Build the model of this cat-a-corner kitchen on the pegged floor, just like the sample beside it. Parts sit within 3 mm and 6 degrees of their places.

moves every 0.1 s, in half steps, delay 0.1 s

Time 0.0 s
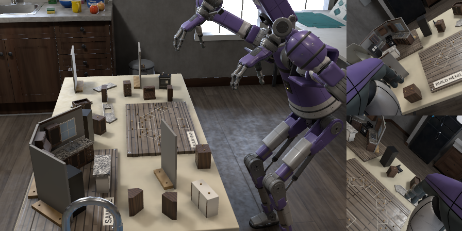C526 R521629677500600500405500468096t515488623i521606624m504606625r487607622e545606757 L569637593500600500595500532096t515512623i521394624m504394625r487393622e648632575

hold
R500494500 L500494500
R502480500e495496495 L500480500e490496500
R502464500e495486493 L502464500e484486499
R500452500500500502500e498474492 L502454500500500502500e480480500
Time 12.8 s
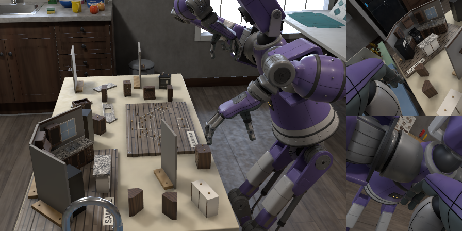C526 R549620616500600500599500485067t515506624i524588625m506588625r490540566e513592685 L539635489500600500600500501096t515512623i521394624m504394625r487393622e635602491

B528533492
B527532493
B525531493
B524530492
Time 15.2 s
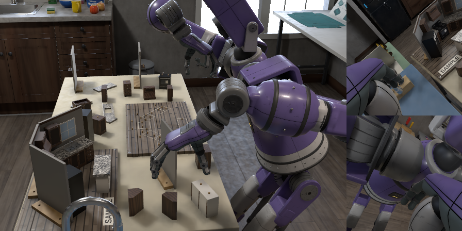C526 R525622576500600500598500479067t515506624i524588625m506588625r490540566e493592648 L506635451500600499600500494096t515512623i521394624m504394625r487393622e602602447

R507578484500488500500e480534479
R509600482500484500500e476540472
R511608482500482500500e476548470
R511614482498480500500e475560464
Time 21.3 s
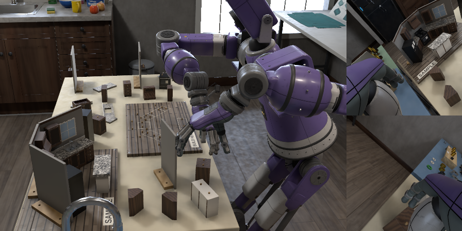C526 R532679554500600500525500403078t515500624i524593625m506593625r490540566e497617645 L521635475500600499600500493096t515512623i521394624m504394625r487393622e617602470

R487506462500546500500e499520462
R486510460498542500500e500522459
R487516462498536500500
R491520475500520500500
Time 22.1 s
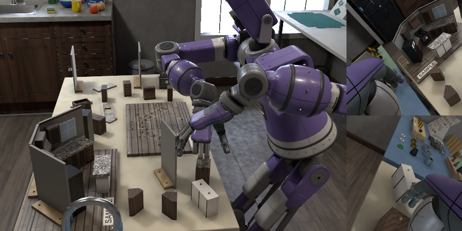C526 R528684542500600500487500401078t515500624i524593625m506593625r490540566e497625634 L521635475500600499600500493096t515512623i521394624m504394625r487393622e617602470

R500508502500502500500t500503500i500498500m500497500
R498518502t500505500i500495500m500495500
R498526502498500502500t500505500
R500532502t500505500i500495500m500495500
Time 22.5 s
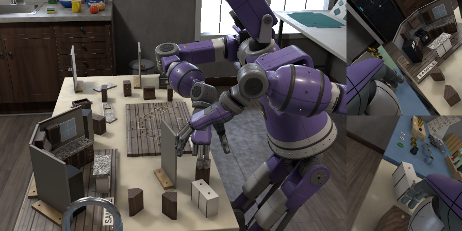C526 R528687543500600500486500401071t515503624i524590625m506590625r490540566e497627634 L521635475500600500600500493096t515512623i521394624m504394625r487393622e617602470

R500528500500500500500t500505500i500495500m500495500
R500520500t500505500i500495500m500495500
R500510500t500504500i500495500m500495500
Rt500504500i500495500m500495500
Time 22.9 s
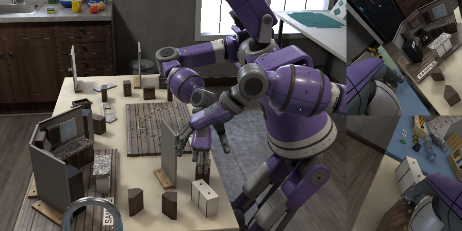C526 R528692543500600500486500401060t515509624i524584625m506584625r490540566e498631634 L521635475500600499600500493096t515512623i521394624m504394625r487393622e617602470

Rt500504500i500495500m500495500
R500500500t500499500i500495500m500495500
Rt500507500i500497500m500497499r500500499
Rt501517498i499494499m500494498r500500497
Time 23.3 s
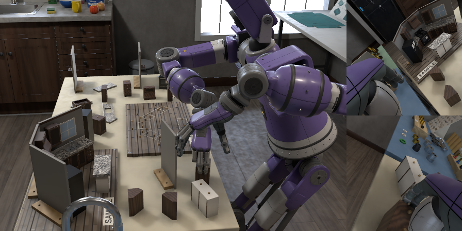C526 R528692543500600500486500401056t515509624i524580626m506580626r490540566e498632634 L521635475500600499600500493096t515512623i521394624m504394625r487393622e617602470

Rt501525497i499492499m500492498
Ri499491499m500491498r500500497
Rt501523497i499488499m500488498r500500497
hold
Rr500500497
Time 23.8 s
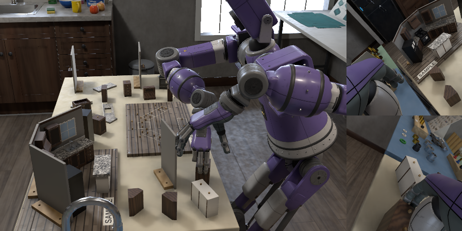C526 R528692543500600500486500401053t515513625i524581625m506580625r490541562e498632634 L521635475500600499600500493096t515512623i521394624m504394625r487393622e617602470

R500494500
R500484500t502523496r500501497
R500474500
R500468500e496472499
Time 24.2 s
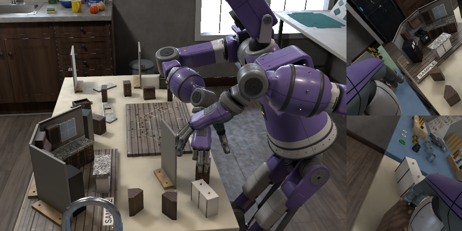C526 R528690543500600500486500401053t515512625i524580626m506580625r490541559e498631634 L521635475500600500600500493096t515512623i521394624m504394625r487393622e617602470

R500472500r500501498e496474499
R500480500
R500490500
hold
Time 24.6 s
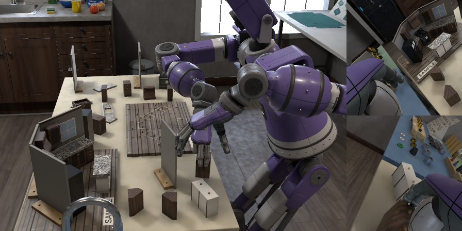C526 R528685543500600500486500401053t515512625i524580626m506580625r490542557e497626634 L521635475500600500600500493096t515512623i521394624m504394625r487393622e617602470

hold
R500484500
R498464502500504500500
R492438512500518500500
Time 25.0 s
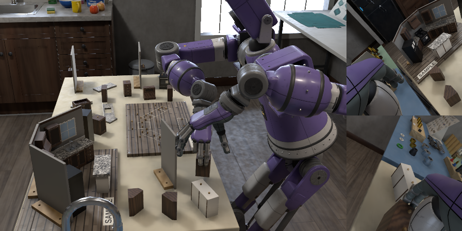C526 R528683543500600500486500401053t515512625i524580626m506580625r490542556e497625634 L521635475500600500600500493096t515512623i521394624m504394625r487393622e617602470

R486418523500532500500e497448515
R472414544500548500500e499442529
R459424563500562500500e502448542
R444440578500570500500e506458554
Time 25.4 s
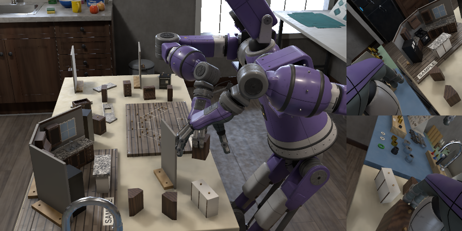C526 R524667548500600500464500407053t515512625i524580626m506580625r490542556e496615638 L521635475500600500600500493096t515512623i521394624m504394625r487393622e617602470

R433460588502570500500e508470566
R427480587502568500500e510482565
R421490588502570500500e514488561
R424496590502570500500e515494558
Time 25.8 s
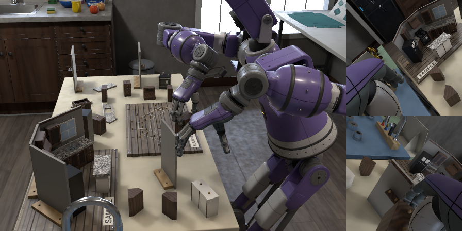C526 R511658566500600499422500437053t515512625i524580626m506580625r490542556e498608652 L521635475500600500600500493096t515512623i521394624m504394625r487393622e617602470

R427500597500572500500e519496559
R436506604500570502500
R445510606502568502500
R450520609502570500500
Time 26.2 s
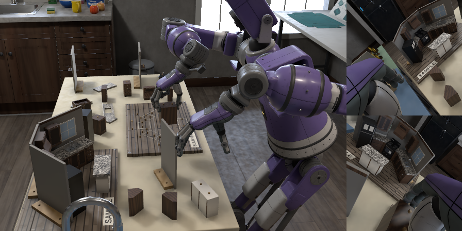C526 R496657587500600499401500485053t515512625i524580626m506580625r490542556e503608665 L521635475500600500600500493096t515512623i521394624m504394625r487393622e617602470

R453534605502570500500e523504546
R454556592502570500500e516502530
R457572575502566500500e505506507
R469588551502552500500e495520497
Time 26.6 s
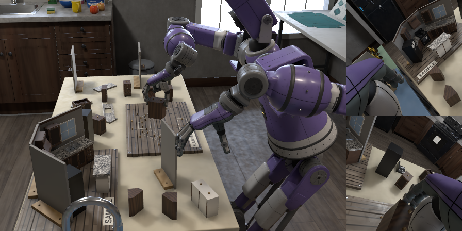C526 R485665610500600499407500537053t515512625i524580626m506580625r490542556e508610676 L521635475500600500600500493096t515512623i521394624m504394625r487393622e617602470

R481590530502534500500e492538489
R492570514502518500500e492536489
R499544504
R500522500
